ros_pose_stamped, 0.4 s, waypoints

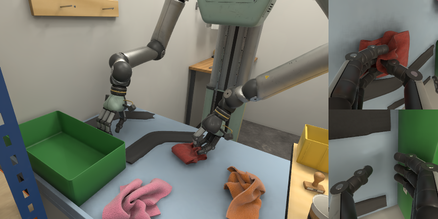R 533 -252 74, 28 0 -96, 96 0 28, 40, tips 0 -29 145, 23 28 146, 0 28 146, -23 28 146. L 388 54 41, 39 -32 -87, 68 -54 50, 0, tips 0 4 142, 23 0 143, 0 -14 148, -23 0 143. Base. Camera 995 271 506, -76 -47 -44, -55 83 5
right_pose: {position: {x: 0.5329, y: -0.2517, z: 0.0738}, orientation: {x: 0.702, y: 0.698, z: 0.100, w: 0.101}}
right_gripper: {position: 0.0397}
right_thumb: {thumb_x: 0.0000, thumb_y: -0.0294, thumb_z: 0.1449}
right_index: {index_x: 0.0230, index_y: 0.0279, index_z: 0.1463}
right_middle: {middle_x: 0.0000, middle_y: 0.0280, middle_z: 0.1463}
right_ring: {ring_x: -0.0230, ring_y: 0.0279, ring_z: 0.1464}
left_pose: {position: {x: 0.3878, y: 0.0545, z: 0.0406}, orientation: {x: 0.871, y: 0.418, z: 0.110, w: 0.235}}
left_gripper: {position: 0.0000}
left_thumb: {thumb_x: 0.0000, thumb_y: 0.0039, thumb_z: 0.1423}
left_index: {index_x: 0.0230, index_y: 0.0002, index_z: 0.1431}
left_middle: {middle_x: 0.0000, middle_y: -0.0137, middle_z: 0.1480}
left_ring: {ring_x: -0.0230, ring_y: 0.0000, ring_z: 0.1435}
base: {forward: 0.0000, left: 0.0000, turn_left: 0.000}

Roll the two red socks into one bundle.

right_pose: {position: {x: 0.5327, y: -0.2525, z: 0.0734}, orientation: {x: 0.702, y: 0.698, z: 0.100, w: 0.100}}
right_gripper: {position: 0.0402}
right_thumb: {thumb_x: 0.0000, thumb_y: -0.0290, thumb_z: 0.1445}
right_index: {index_x: 0.0230, index_y: 0.0283, index_z: 0.1461}
right_middle: {middle_x: 0.0000, middle_y: 0.0283, middle_z: 0.1461}
right_ring: {ring_x: -0.0230, ring_y: 0.0282, ring_z: 0.1462}
left_pose: {position: {x: 0.3822, y: 0.0484, z: 0.0386}, orientation: {x: 0.860, y: 0.440, z: 0.115, w: 0.231}}
left_thumb: {thumb_x: 0.0000, thumb_y: -0.0051, thumb_z: 0.1377}
left_index: {index_x: 0.0230, index_y: 0.0007, index_z: 0.1429}
left_middle: {middle_x: 0.0000, middle_y: -0.0005, middle_z: 0.1434}
left_ring: {ring_x: -0.0230, ring_y: -0.0007, ring_z: 0.1435}
base: {forward: -0.0005, left: 0.0000, turn_left: 0.000}
